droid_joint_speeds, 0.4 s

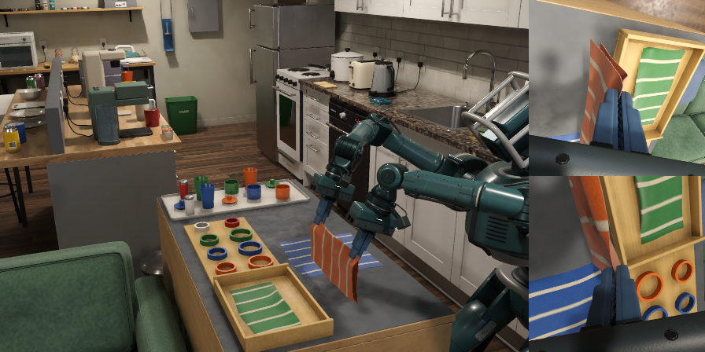R joints 125 24 -109 81 -75 74 -39, 574 -100 193, 40 7 -91, 92 3 40, 2. L joints 124 26 -108 84 -76 75 -35, 565 107 190, 39 -7 -92, 92 2 39, 2. Torso joints 267. Base. Camera 1114 1222 811, -26 -91 -32, -96 29 -2

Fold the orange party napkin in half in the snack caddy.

[-0.11, -0.09, -0.04, -0.26, -0.30, -0.29, -0.09, 0.98, -0.12, -0.14, -0.04, -0.26, -0.32, -0.29, -0.05, 0.99, 0.000, 0.000, 0.000, 0.000]
